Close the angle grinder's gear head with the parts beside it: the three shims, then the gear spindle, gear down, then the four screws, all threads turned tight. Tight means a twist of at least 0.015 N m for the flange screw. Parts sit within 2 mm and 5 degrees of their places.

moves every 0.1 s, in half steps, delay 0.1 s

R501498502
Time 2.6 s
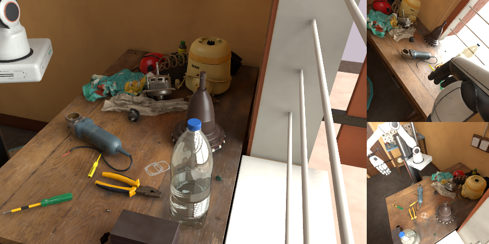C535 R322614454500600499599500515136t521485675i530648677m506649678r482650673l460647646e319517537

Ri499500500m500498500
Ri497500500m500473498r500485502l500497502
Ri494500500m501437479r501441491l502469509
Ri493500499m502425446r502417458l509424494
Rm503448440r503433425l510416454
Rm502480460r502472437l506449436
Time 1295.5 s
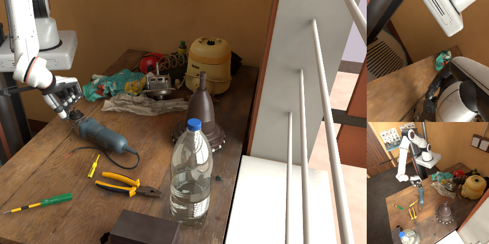C535 R402673505528596500502500600000t524555654i527577656m509561600r486557589l470556580e369535540

R500496502499542498500m500500496r500501496
Rm500500496r500501496l500501497
Rm500500496r500501496l500501497
Rt502504498i500497498m500500496r500501496l500501497
Rt501503499i500497499
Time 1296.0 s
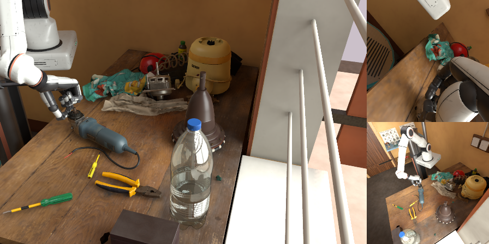C535 R402672505528596494520500598000t524555654i526577656m509561593r486558583l470558575e366533541

R501498502500498500500t500501500i500499500m500500501r500500501l500500501
R501498502500492500500t499499500i501500500m500500503r500499503
R502498500500468500500t499498500i500501500
R500500498500442500500i500502500r500500501
R500502498502430500500t500499500m500500503r500499503l501498503
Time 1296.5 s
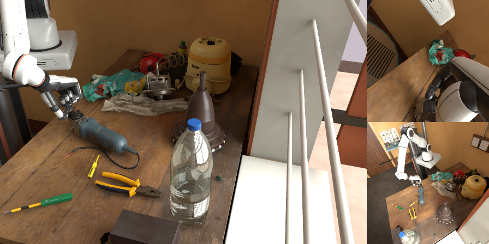C535 R402672505529596501496500600000t523554655i526579657m509561595r486558584l469558576e369535540

R500500498502426500500t501500500r500499506l501498505
R502500500500426502500m500500503r499500506l500498505
R502502500500432502500m500500503r499501505l500499505
R502502500500458502500i499501500m500500503r500500503l500500503
R500500500500484502500m500500503r500500502l501500502
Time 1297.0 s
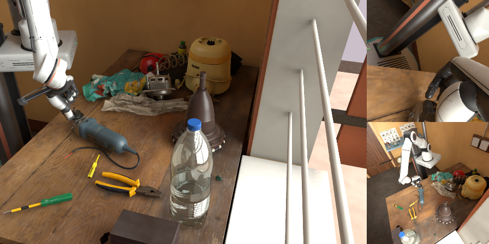C535 R402672505524595518440500580000t524553655i526580657m509561599r486557592l469556583e379540539

Rm500500503r500500501
Rm500500503
Rt500503500i500497500m499501504r500500501
R500500502500502502500t501505500i501494500
R500500502500508500500t500505500
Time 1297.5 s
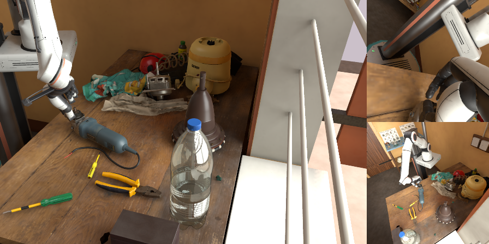C535 R402672505523596517440500580000t524555655i526579658m509561604r486557594l470556584e379540539

R499498504500532500500t500500499i500499499m500501501
R499500506500560500500t500502498i500497497m500501499r500500498l500500499
R499500506498572500500t501504497i501495496m500500496r500500496l500500496
R499498506499574498500t501505497m500500495r500500496l501500496
R499498506500574498500m500500495r500500496l501501496
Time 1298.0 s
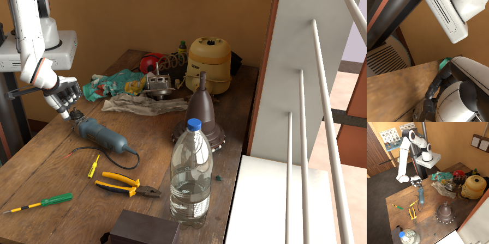C535 R403673505528596504487500599000t524555654i526577656m509562601r486557590l470556581e371537539

R499496504500570498500m500500496r500500496l501501496
R500496502499544498500t502506497m500500496r500501496
Rm500500496r500501496l500501497
Rm500500496r500501496l500501497
Rm500500496r500501496l500501497
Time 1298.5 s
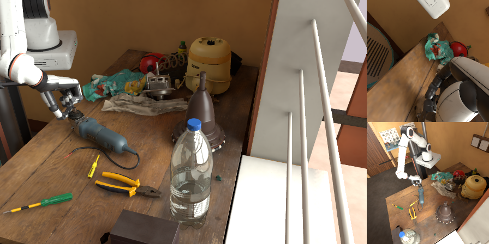C535 R403672505528596494521500598000t524555654i527578656m509562594r486558584l470557575e366533541

Rt501504498i500496498
R500498502500498500500t500501499i500499499m500500501r500500501l500500501
R500498502500492500500t500499500i500501500m500500503r500499503
R500498500500466500500t500498500
R500498500500440500500i500501500r500500501
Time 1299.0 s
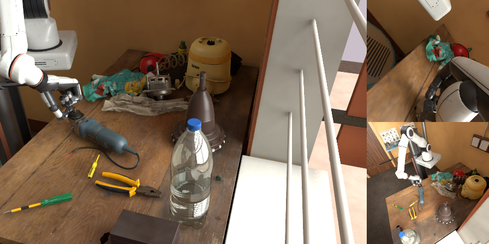C535 R402672505529596497509500600000t523555654i526579656m509562594r487557584l469558575e367534540

R500500498502430500500i500501500m500500503r500500503l500499502
R500502498501426502500m500498505r499501505l501497504
R502502499500426502500t501500500m500498505r499500506l501497504
R502500499500430502500m500499505r500500506l501498504
R502500500500456502500r500500503
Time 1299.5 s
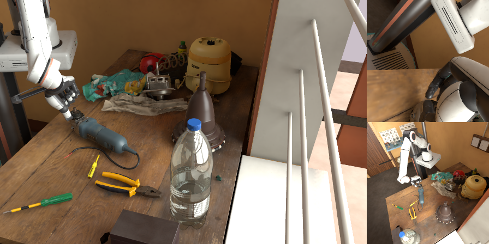C535 R402672505525595516445500583000t524554654i526580656m509560600r486557591l470554581e378540539

Rm500501503r500500502l500500502
R500500502500498502500m500501502r500500501l500501502
Rm500501502
Rt500502500i500498500m500502503r500500501l500501502
R500498502500502500500t500504500i500495500
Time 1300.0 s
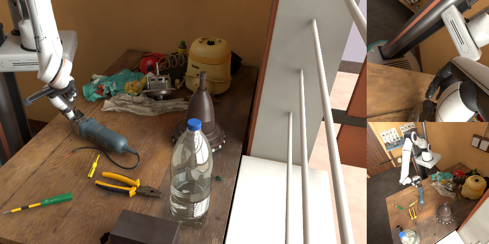C535 R402672505523596518439500580000t524554654i526579657m509561604r486557593l470555584e379540539

R500498502500508500500t500504500
R499500504500534500500t500499500i500499500
R499500506500560500500t501502499i501498498m499500499r500500499l501500499
R497500503498572500500t501504497i501496497m500499495r500500496l501501496
R499498506498574500500t501504498i500497498
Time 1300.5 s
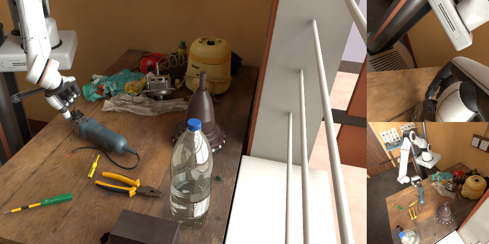C535 R402672505527596508474500597000t524555654i527577656m509562604r486557592l470556583e373538538

R501498506500576498500m500500495r500500496l501501496
R501496504500568498500m500500495r500500496l500501497
R500496502499540498500t502505498i501496499r500500496l500501497
R500496500499514498500i501495498m500500496r500501496l500501497
Rt502506497m500500496r500501496l500501497
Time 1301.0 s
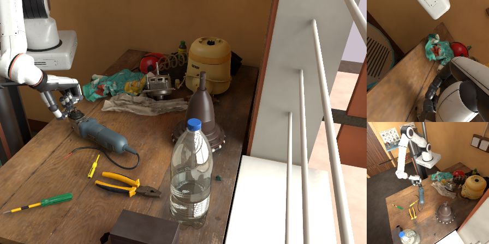C535 R402672505528596494522500598000t524556654i527577656m509562596r486558586l470558577e365533541

Rt501505498m500500496r499501496l500501497
Rt501504498i501496498r500500498
R502498500500498500500t500501499i500499499m500500501r500500501l500500501
R504498501500490500500t500499500i500501500m500500503r500500503
R502498500500466500500t500498500r500500502
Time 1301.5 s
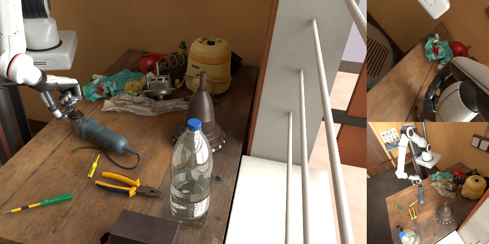C535 R402672505528596495519500598000t524556654i527578656m509561594r486558584l469558576e366533541

R502498499500440500500i500502500
R502500499500428500500r500500501l501499501
R500502498500426502500m500500503r500500503l501498504
R500502498501424502500i499501500m500500507l501498505
R502500499501430502500t500499500m500500508r500500503l500499506
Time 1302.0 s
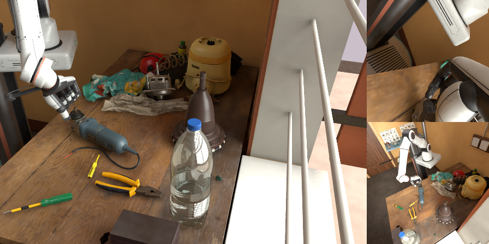C535 R402672505527595513457500590000t524554654i526580656m509561599r486558587l470556580e376539538

R502500500500454502500r500500503l500499503
Rm499500503r499500503l500500503
Rm499501502r499500503
R500500502500500502500r500500503
R500498502t500502500i500497500r500499503
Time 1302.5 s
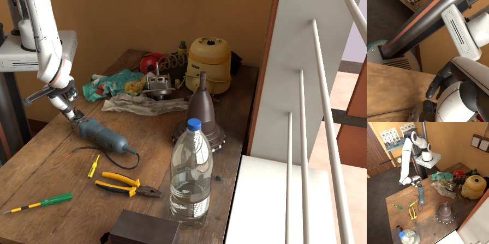C535 R402672505523596518440500580000t524553654i526581657m509562605r486558592l469556584e379540539

Rt500505500i500495500
R498498501500508500500
R497500503500532500500t500499500i501498500
R497500505500556500500t501501498i501498498m500500499r500500499l501500499
R497500505500568500500t501504497i501496497m500500496r500500496l501500497
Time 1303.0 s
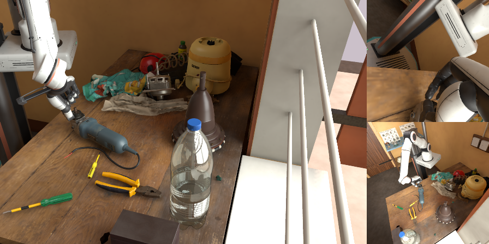C535 R402672505526596512459500591000t524555655i527577657m509562605r486557594l469556584e376539538

R499498506500572500500t501506497i500495497m500500495l501501496
R499496506499572498500m500500495r500500496l501501496
R499496504499568498500m500500496r500500496l501501496
R500496502500540498500m500500496r500501496
R500496500500514498500t502506498m500500496r500501496l500501497
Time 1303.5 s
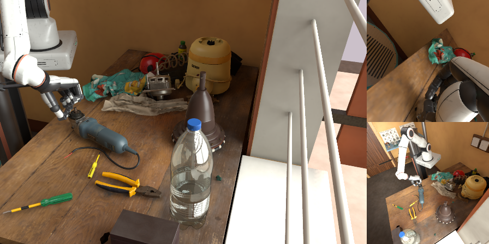C535 R402672505528596496516500599000t523556654i526577656m509562597r486557587l470557578e366534541

Rm500500496r500501496l500501497
Rm500500496r500501496l500501497
Ri501495497
R502498500500498500500t502503498i501497498m500500501r500500501l501499501
R502498500500490500500t501500499i500500499m500497505r500499503l500500504
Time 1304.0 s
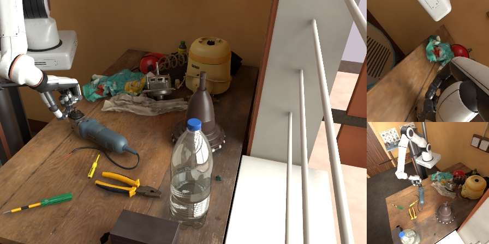C535 R402672505528596496517499599000t524556654i526577657m509562592r486558583l470558575e366534541

R502498499500468500500t501498500i500503500m500500510r500499509l500499506
R502498499500444500500t500497501i499503500m500502507l500499504
R502498499500430500500i499503500m500501506r500500506l500500504
R502500499500430500500m500500503l500500502
R500500498500428502500m500500503r500500502l500500502
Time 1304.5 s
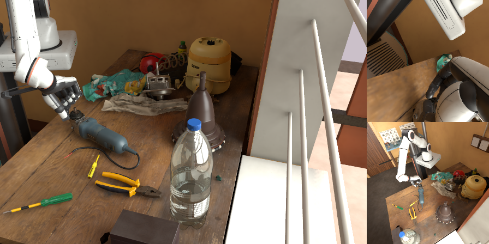C535 R403672505528595510468500595000t524553655i526581657m509561603r486557593l469557582e374538538

R500500500500432502500i500499500m500501502l500499501
R502500500500458502500l500499501
Rl501499501
Rl501499501
Rl501499501
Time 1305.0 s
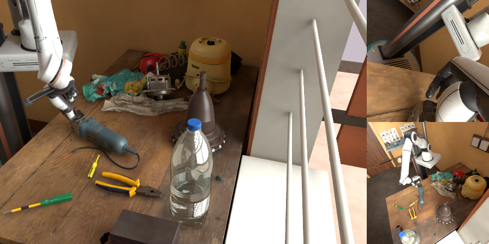C535 R403672505523596518439500580000t524553655i526581657m509562605r486557594l470556584e380540539

hold
Rt500503500i500497500
R500498502500502500500t500505500i500495500
R500498502500508500500t500505500i500495500
R499498504500530500500t500500499i500499499
R499500506500552500500t501502498i501497498m499500499r500500499l500500499
